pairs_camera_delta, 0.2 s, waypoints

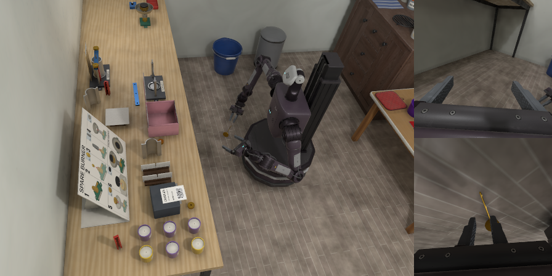R 211 -148 2784, -39 87 29, 82 47 -33, 26. L 149 26 2124, -73 -41 54, 68 -54 50, 110. Base. Camera 2105, 9 -63 -77

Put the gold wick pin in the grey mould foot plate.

R: position x=-5 y=+13 z=-5 rotation rx=-7.8 ry=-9.5 rz=-2.8 | L: position x=+0 y=+0 z=+0 rotation rx=+0.0 ry=-0.1 rz=+0.1 | base forward=+0 left=+0 turn_left=+0.0
